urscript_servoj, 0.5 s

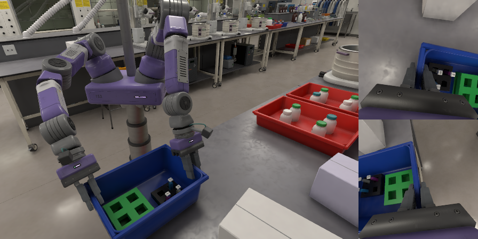R joints 3 93 47 39 121 -33 -17, 701 107 86, 44 51 -74, 70 -71 -7, 17. L joints 9 51 -15 92 117 -16 85, 557 365 76, 33 25 -91, 71 -71 6, 19. Torso joints 389. Camera 1054 383 547, -87 -10 -49, -10 99 -3
servoj([0.0471, 1.6269, 0.8277, 0.6871, 2.1154, -0.5693, -0.3023]) # right
rq_move(208) # right
servoj([0.1554, 0.8941, -0.2602, 1.6096, 2.0458, -0.2844, 1.4819]) # left
rq_move(203) # left
set_torso([0.389])

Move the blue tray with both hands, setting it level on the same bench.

servoj([0.0405, 1.4863, 0.7825, 0.8612, 2.0840, -0.5660, -0.1352]) # right
rq_move(255) # right
servoj([0.2042, 0.7448, -0.1802, 1.6792, 2.0894, -0.3578, 1.3738]) # left
rq_move(255) # left
